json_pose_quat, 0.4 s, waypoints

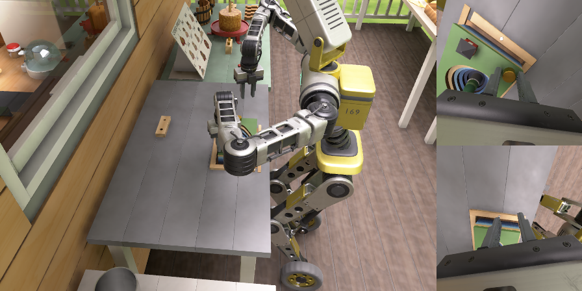R 310 -123 129, 0 0 -100, -89 -46 0, 33. L 356 157 78, 0 0 -100, 88 48 0, 32. Base. Camera 179 1101 956, 15 -72 -67, -98 -19 -2
{"right": {"position": [0.310, -0.123, 0.129], "rotation": [0.000, -0.853, 0.521, 0.000], "gripper": 0.033}, "left": {"position": [0.356, 0.157, 0.078], "rotation": [0.000, 0.512, 0.859, 0.000], "gripper": 0.032}, "base": [0.000, 0.000, 0.000]}

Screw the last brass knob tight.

{"right": {"position": [0.310, -0.123, 0.128]}, "left": {"position": [0.356, 0.157, 0.079], "rotation": [0.000, 0.271, 0.962, 0.000]}}
